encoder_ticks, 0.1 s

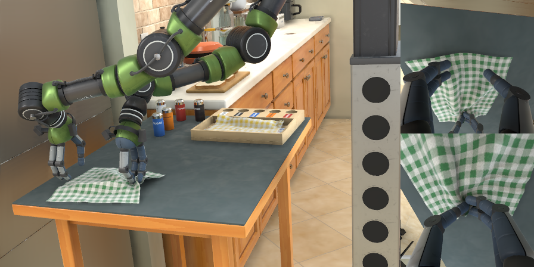R joints -46 31 53 35 -54 125, 475 276 28, 0 7 -100, -4 -100 -7, 0, tips 0 -5 143, 12 6 145, -12 7 145. L joints 15 40 40 45 -96 71, 660 277 48, -1 -13 -99, -4 -99 13, 60, tips 0 39 145, 12 -38 147, -12 -38 147. Torso joints 737. Base. Camera -188 1393 525, 37 -88 -29, -93 -36 -9
1520,2405,2651,2445,1438,3472,0,0,-5,143,12,6,145,-12,7,145,2217,2505,2505,2561,957,2855,60,0,39,145,12,-38,147,-12,-38,147,737,0,0,2048

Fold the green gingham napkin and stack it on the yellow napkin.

1527,2386,2689,2469,1434,3463,0,0,3,138,12,-3,142,-12,-1,142,2217,2506,2504,2561,957,2854,60,0,40,145,12,-38,147,-12,-39,147,737,0,0,2048
